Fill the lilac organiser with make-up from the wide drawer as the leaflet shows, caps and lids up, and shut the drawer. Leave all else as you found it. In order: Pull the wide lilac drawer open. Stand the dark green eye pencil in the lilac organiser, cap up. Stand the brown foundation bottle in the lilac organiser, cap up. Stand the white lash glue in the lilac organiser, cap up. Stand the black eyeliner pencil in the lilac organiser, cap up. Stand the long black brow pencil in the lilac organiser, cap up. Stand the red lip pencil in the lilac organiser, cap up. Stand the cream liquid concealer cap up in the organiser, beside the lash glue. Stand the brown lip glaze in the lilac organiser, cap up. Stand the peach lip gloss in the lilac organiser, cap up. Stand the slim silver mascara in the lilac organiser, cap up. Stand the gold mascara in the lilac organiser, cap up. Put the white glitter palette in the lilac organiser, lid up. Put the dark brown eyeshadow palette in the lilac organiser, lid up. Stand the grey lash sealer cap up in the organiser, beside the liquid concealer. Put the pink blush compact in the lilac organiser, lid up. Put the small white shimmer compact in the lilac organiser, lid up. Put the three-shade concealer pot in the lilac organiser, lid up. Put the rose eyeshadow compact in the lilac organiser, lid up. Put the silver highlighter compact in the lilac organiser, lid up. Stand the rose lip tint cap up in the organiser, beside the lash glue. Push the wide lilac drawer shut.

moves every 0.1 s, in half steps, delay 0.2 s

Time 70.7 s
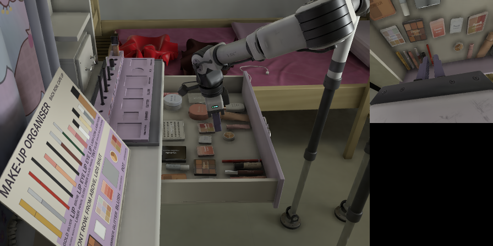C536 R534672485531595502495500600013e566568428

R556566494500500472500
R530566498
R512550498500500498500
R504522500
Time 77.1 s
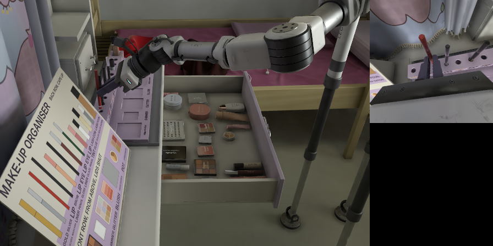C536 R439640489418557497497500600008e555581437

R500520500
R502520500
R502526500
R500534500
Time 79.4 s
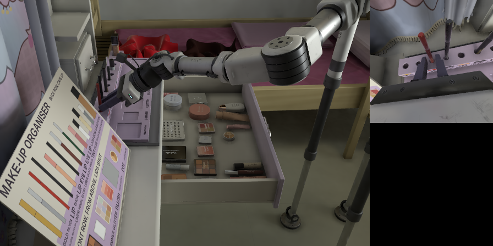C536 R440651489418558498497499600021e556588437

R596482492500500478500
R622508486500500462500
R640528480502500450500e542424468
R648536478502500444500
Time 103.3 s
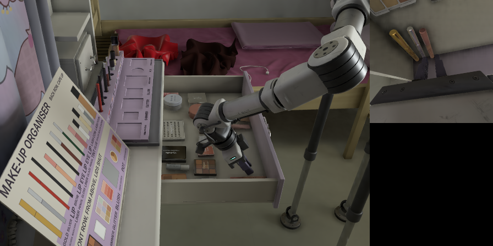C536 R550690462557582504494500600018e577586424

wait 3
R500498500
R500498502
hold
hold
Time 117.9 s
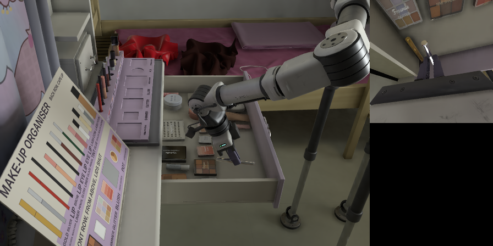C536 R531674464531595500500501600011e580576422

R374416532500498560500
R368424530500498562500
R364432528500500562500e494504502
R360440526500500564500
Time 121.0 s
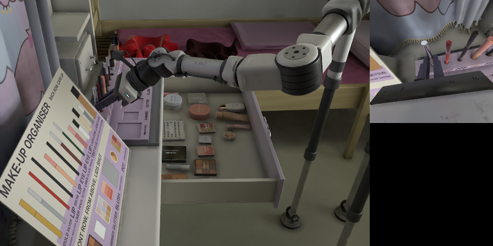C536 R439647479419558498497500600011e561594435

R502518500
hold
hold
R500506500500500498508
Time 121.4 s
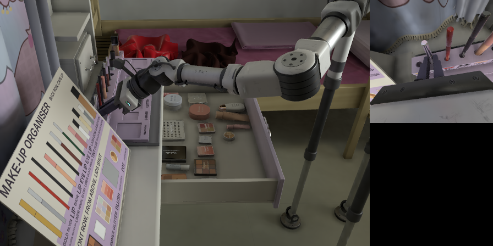C536 R439651479418557498497500600011e562597435

hold
hold
hold
hold
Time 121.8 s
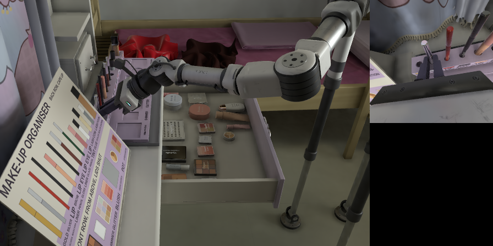C536 R439652479419558498497500600019e562597435

hold
hold
hold
R504496500
R520482500
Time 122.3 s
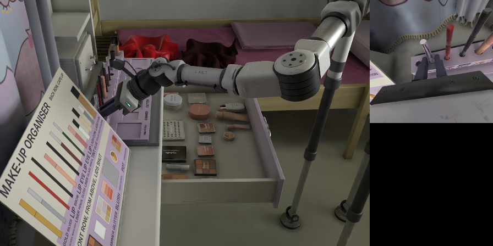C536 R439652479419558498497500600019e562597435

R542468500
R566466496500500494500
R586476488498498488500
R608498474496496478500e558460460
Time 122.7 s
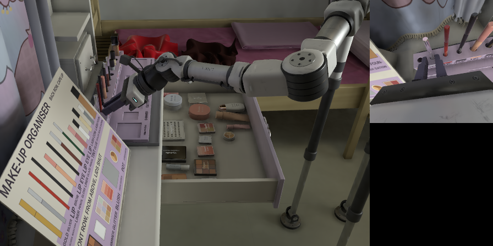C536 R448647479420559497497500600019e567593430

R628520464494496468500e564452460
R636530460494496462500e562444464
R638534460494494462500e560446470
R636538460492494460500e554448476
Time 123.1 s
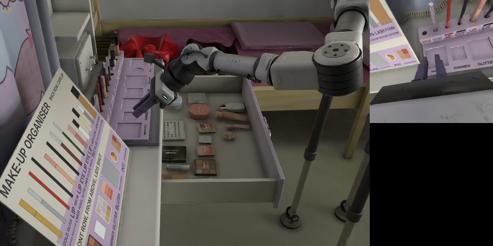C536 R474649472434574493494505600019e581584422

R636542460492494456500e542448484
R636548462492494454500e532454490
R636552462490494452500e524464492
R636558462490494450500
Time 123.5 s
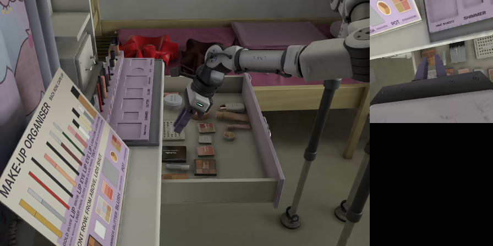C536 R503658464459590485492513599019e591573418

R634562464490492446500
R634564464490492444500e494492500
R628564466490494448500e492512502
R604568474492494460500
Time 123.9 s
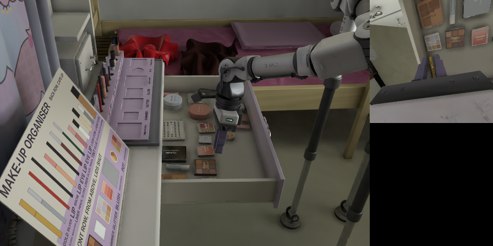C536 R532671456496597477494523597019e593570418

R574572484494496472500
R544570492498498484500
R520558498
R508534500
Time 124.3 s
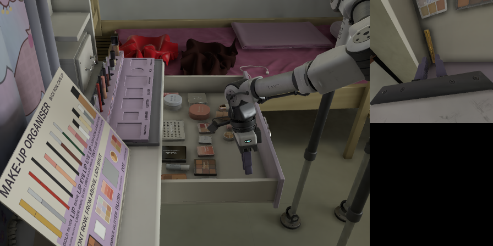C536 R549686452518595474497527596019e591576418

hold
hold
hold
hold
hold
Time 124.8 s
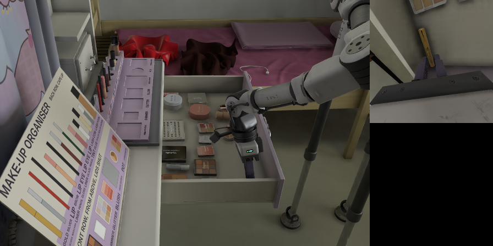C536 R550690452518595474497527596019e590579419

R498498500
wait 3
R504516490498500500500
R508530482e508520500
R508534484e510524500
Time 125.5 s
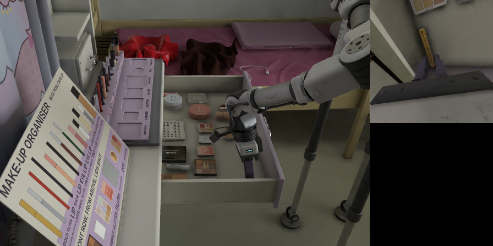C536 R549690452518595474497527596019e590580419

R508528492502500500500
R504520508508500498500
R500512526516498496500
R500508538522498494500
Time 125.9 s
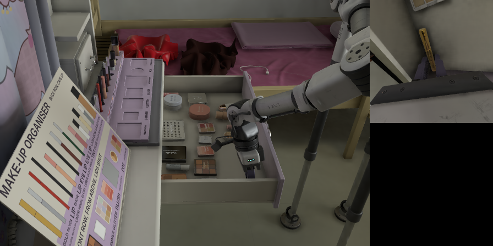C536 R551697449519595474497527596019e592584419

R500506542526498490500
R500508540524498482500
R500510530520498474500
R500510522516498466500e458532518
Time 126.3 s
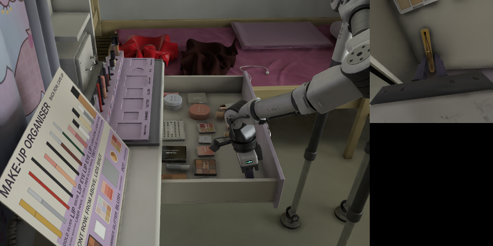C536 R551697456525596489496512599020e590585419

R500510514514498460500
R500506506510498464500
R500502502508498472500
R500504502504500484500
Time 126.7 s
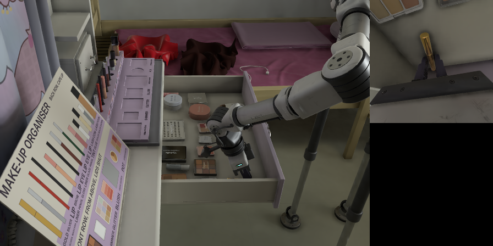C536 R551698459549587499497503600019e580591424

hold
R500504500500500500500
hold
hold
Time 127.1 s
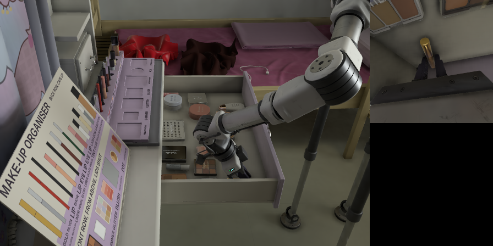C536 R551698460558581501497501600019e577593425

R500504500500500502496
hold
R500504500500500502496
hold
hold
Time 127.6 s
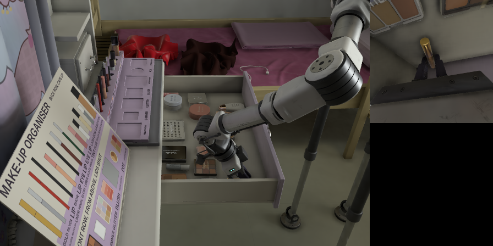C536 R551698460558582502497499600015e577593425

R500504498498500500496
hold
R500504498498500502496
R500504498498500502505
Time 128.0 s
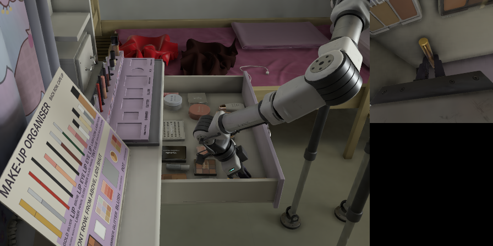C536 R550698460558582502497500600014e577593425

hold
hold
R496478496
R490450498
R476430502498496508500
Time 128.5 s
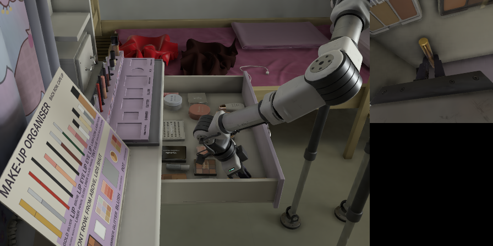C536 R550697460558582502497500600014e577592425

R458422506498494518500
R426418512496490534500e520442484
R402418518492484548500e522444486
R390418520492482552500e518448490
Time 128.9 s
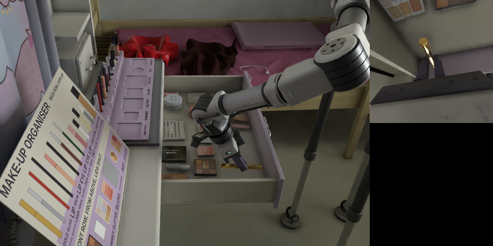C536 R541680461545589502492502600014e580580422

R388416518492482554500e516458492
R386420518490482554500e506464498
R384424516490484556500
R378432514488484554500
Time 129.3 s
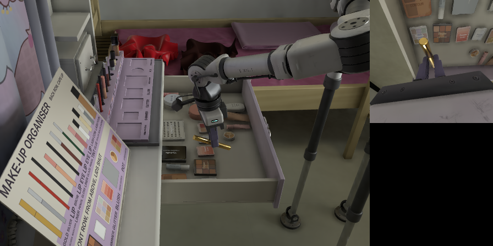C536 R517662465507600498477503597014e583570420

R376438512484484554500
R372446510480484554500
R370452508478484554500e442510526
R366458506478482554500e434524532
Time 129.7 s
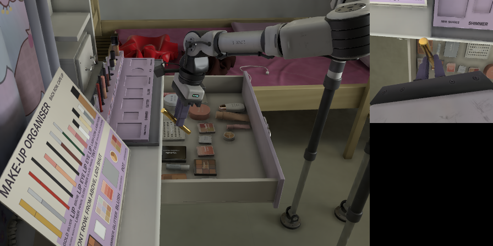C536 R486647468464592483463503593014e576565423

R366462506478482552500
R372464504476484550500
R382468504478486546500
R402484502484490532500
